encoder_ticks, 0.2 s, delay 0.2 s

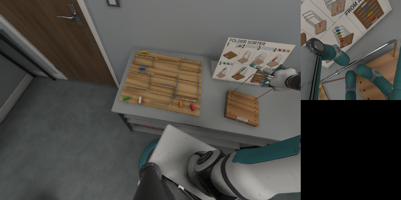R joints 23 13 119 67 24 90, 642 -148 227, 69 11 -72, -71 -11 -70, 17, tips 0 -17 133, 111 -36 131, 10 13 133, -10 14 132, -112 -36 130. Torso joints 641. Base. Camera -5 216 765, 37 21 -90, 49 -87 0
2314,2190,3396,2815,2322,3072,17,0,-17,133,111,-36,131,10,13,133,-10,14,132,-112,-36,130,641,0,0,2048

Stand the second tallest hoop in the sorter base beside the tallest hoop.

2320,2129,3428,2715,2354,3103,17,0,-18,133,113,-37,129,10,13,133,-10,13,132,-112,-37,129,641,0,0,2048
